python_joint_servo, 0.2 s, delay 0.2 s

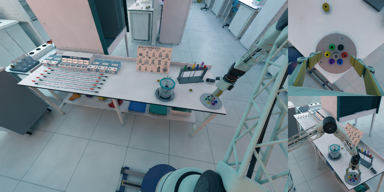R joints 24 58 93 1 30 -65, 803 -337 53, 0 1 -100, 65 -76 0, 125. Torso joints 241. Base. Camera 55 224 865, 62 11 -78, 18 -98 0
arm.servo_j([0.413, 1.008, 1.618, 0.011, 0.519, -1.133])
arm.gripper.move(0.125)
torso.move(0.241)
base.move(0.000, 0.000, 0.000)

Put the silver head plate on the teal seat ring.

arm.servo_j([0.410, 1.038, 1.614, 0.001, 0.486, -1.219])
